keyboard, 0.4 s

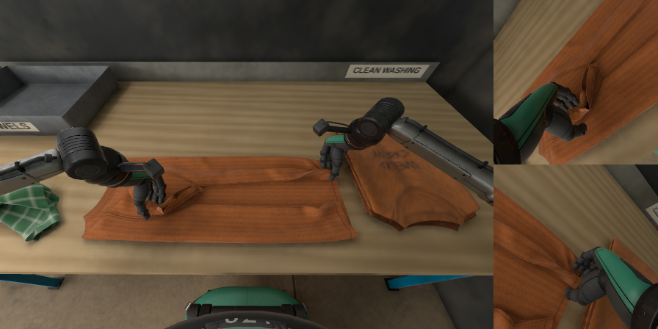R 239 448 328, 1 95 -31, 1 31 95, 42, tips 15 19 125, 21 75 125, 4 76 125, -12 76 122, -28 77 109. L -235 441 211, -5 92 -39, -12 -39 -91, 42, tips 15 -19 125, 21 -75 126, 4 -75 125, -12 -76 122, -28 -78 109. Base. Head 0 45. Camera 485, 0 79 61, 100 0 0

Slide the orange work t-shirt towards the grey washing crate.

R> a2 s22 k1 L> d9 r1 s20 k3 q1
